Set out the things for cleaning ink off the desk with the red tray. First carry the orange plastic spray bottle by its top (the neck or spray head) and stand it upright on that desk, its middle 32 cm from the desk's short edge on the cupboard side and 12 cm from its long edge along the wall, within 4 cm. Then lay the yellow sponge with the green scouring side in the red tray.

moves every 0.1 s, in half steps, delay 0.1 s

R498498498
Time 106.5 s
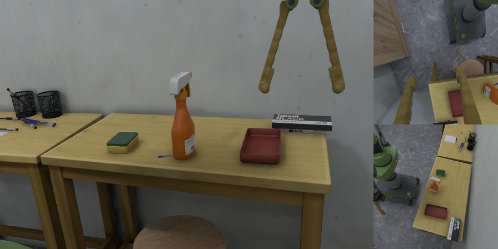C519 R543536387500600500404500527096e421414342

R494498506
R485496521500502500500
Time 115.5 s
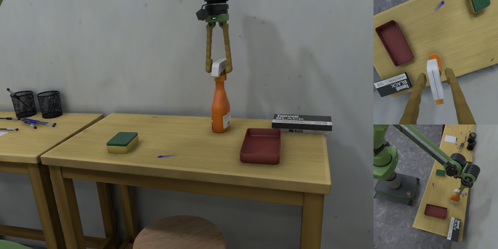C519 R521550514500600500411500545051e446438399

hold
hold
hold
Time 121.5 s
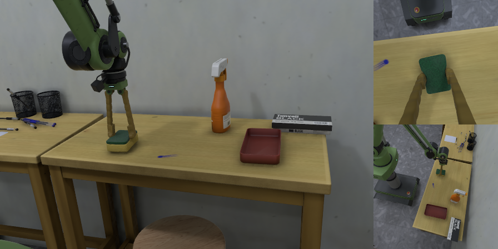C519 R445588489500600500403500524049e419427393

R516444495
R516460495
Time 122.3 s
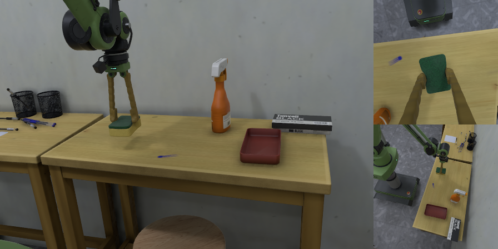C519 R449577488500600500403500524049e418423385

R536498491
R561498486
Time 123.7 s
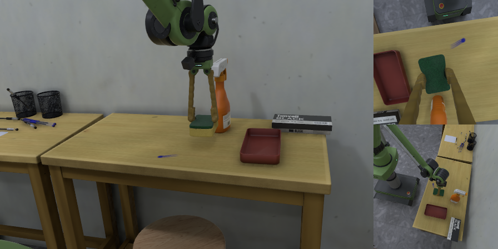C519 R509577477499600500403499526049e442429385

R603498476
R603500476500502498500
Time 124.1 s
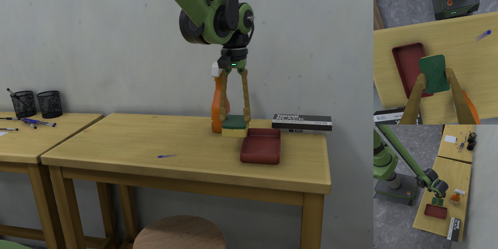C519 R530577473499600500404499527049e452434386

R567540485
R538548492
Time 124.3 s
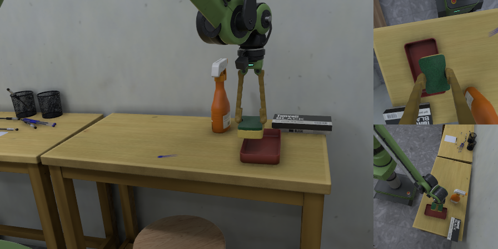C519 R540579471499600500404499527049e457437387

R514544495
R500534496
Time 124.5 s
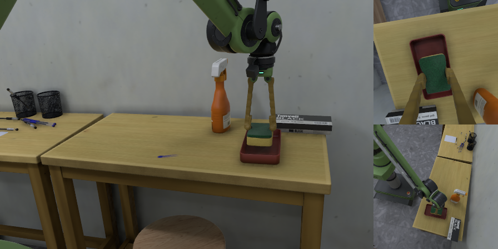C519 R545584470499600500404499527049e461440389

R500524498
R500512500
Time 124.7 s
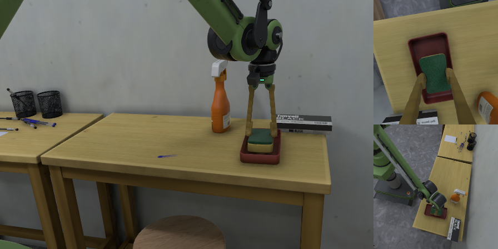C519 R545588470499600500404499527049e463442390

hold
hold
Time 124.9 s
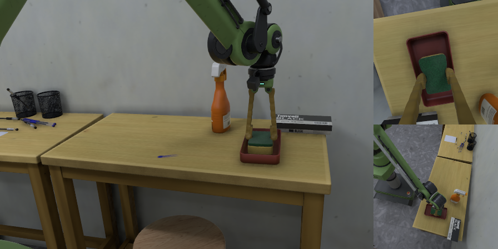C519 R545590470500600500404500527049e463443391

R500498498500500500522
hold
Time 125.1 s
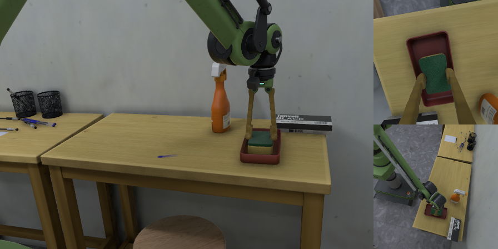C519 R545590470500600500404500527049e463442391

hold
hold
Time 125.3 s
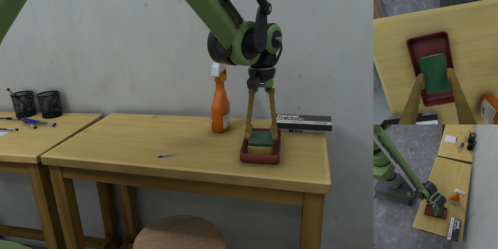C519 R545590470500600500404500527056e463442391

hold
hold
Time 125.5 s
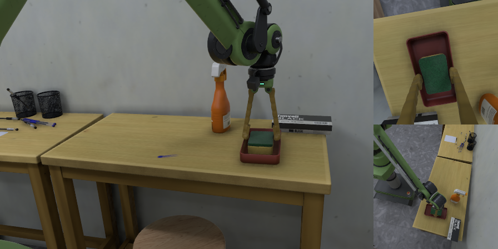C519 R545590470500600500404500527071e463443391

R498490498
R498472498
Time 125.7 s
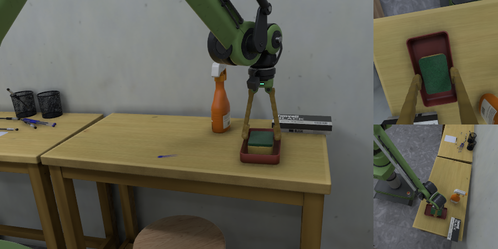C519 R545590470500600500404500527071e463443391

R500448498500500500508
R500424500
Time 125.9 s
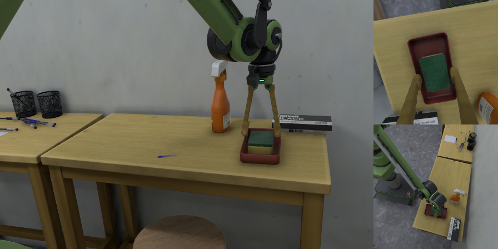C519 R545586470500600500404500527071e462441390

R500410498500500500520
R498408498
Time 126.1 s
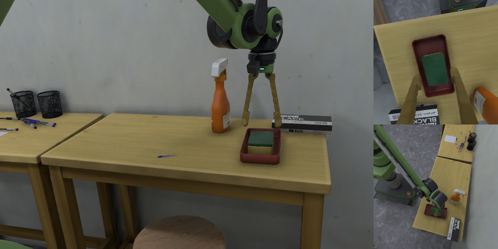C519 R545578470500600500404500527071e460439388

R500422498502500498525
R500440498
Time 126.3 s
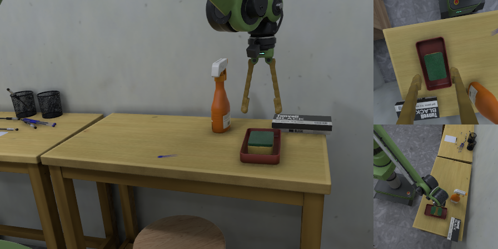C519 R545569470500600500404500527071e456435385

R500462498500500500500
hold
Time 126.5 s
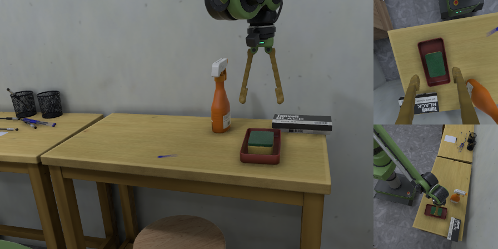C519 R545563470500600500404500527085e454433382

hold
R500498498
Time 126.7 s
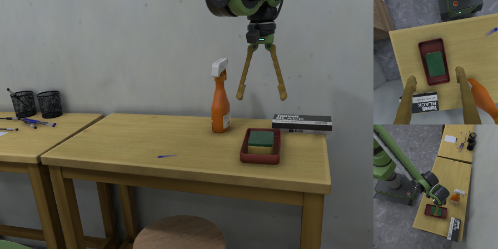C519 R545562470500600500404500527096e453432382

hold
hold
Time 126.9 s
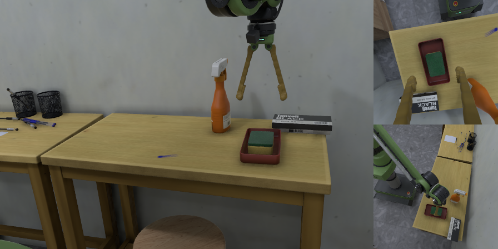C519 R545562470500600500404500527096e453432382

hold
hold
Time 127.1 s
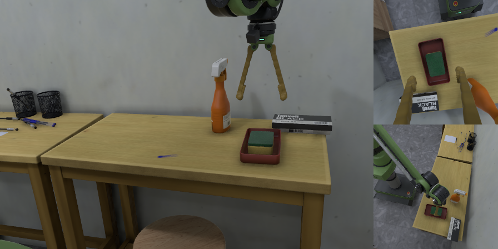C519 R545562470500600500404500527096e453432382

hold
hold
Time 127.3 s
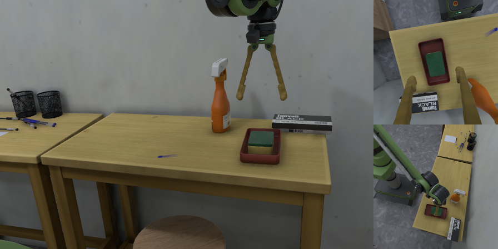C519 R545562470500600500404500527096e453432382

hold
hold
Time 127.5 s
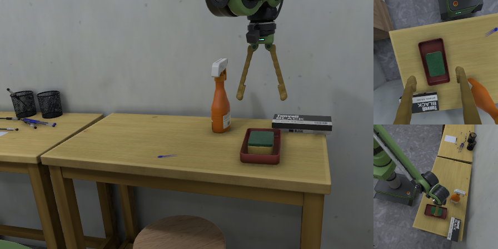C519 R545562470500600500404500527096e453432382

done
